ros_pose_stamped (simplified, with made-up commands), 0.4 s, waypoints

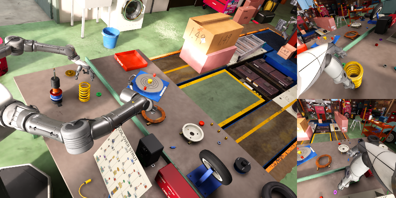R 527 -631 1238, 40 29 -87, 52 -85 -4, 104, tips 9 -10 133, 25 112 135, 7 113 135, -11 113 131. L 733 -61 988, -33 -26 -91, -63 78 0, 98, tips 9 6 134, 25 -108 136, 7 -108 135, -11 -43 71. Base. Camera -358 -916 2171, 70 21 -68, 46 -86 21
right_pose: {position: {x: 0.5272, y: -0.6313, z: 1.2379}, orientation: {x: -0.932, y: -0.258, z: -0.238, w: 0.088}}
right_gripper: {position: 0.1037}
right_thumb: {thumb_x: 0.0088, thumb_y: -0.0100, thumb_z: 0.1331}
right_index: {index_x: 0.0249, index_y: 0.1123, index_z: 0.1349}
right_middle: {middle_x: 0.0065, middle_y: 0.1127, middle_z: 0.1353}
right_ring: {ring_x: -0.0114, ring_y: 0.1131, ring_z: 0.1313}
left_pose: {position: {x: 0.7331, y: -0.0609, z: 0.9885}, orientation: {x: 0.324, y: -0.922, z: 0.069, w: 0.202}}
left_gripper: {position: 0.0979}
left_thumb: {thumb_x: 0.0093, thumb_y: 0.0061, thumb_z: 0.1337}
left_index: {index_x: 0.0254, index_y: -0.1082, index_z: 0.1357}
left_middle: {middle_x: 0.0066, middle_y: -0.1080, middle_z: 0.1348}
left_ring: {ring_x: -0.0106, ring_y: -0.0431, ring_z: 0.0710}
base: {forward: 0.0000, left: 0.0000, turn_left: 0.000}

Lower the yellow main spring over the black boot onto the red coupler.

right_pose: {position: {x: 0.5271, y: -0.6310, z: 1.2380}, orientation: {x: -0.932, y: -0.258, z: -0.238, w: 0.088}}
left_pose: {position: {x: 0.7198, y: -0.0764, z: 0.9307}, orientation: {x: 0.324, y: -0.923, z: 0.069, w: 0.198}}
left_gripper: {position: 0.0983}
left_thumb: {thumb_x: 0.0091, thumb_y: 0.0063, thumb_z: 0.1336}
left_index: {index_x: 0.0254, index_y: -0.1091, index_z: 0.1350}
left_middle: {middle_x: 0.0066, middle_y: -0.1081, middle_z: 0.1347}
left_ring: {ring_x: -0.0107, ring_y: -0.0431, ring_z: 0.0711}
base: {forward: 0.0001, left: -0.0001, turn_left: 0.000}
